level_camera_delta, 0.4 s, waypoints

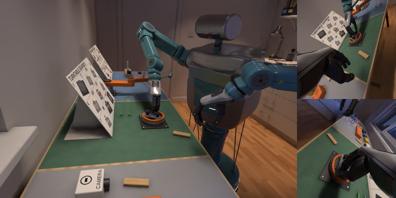R 53 373 789, 0 100 1, -4 1 -100, 16, tips 15 31 124, 24 62 125, 6 62 125. L 226 307 539, 0 100 0, 91 0 -42, 29, tips 15 -25 124, 24 -69 125, 6 -68 125. Base. Camera 440, 2 38 92, 100 -5 0

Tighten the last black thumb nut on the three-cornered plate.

R499499499500590500485t502511497i499494498m500494497 L500500500500500500501t500500500i500501500m500500500 B500500500
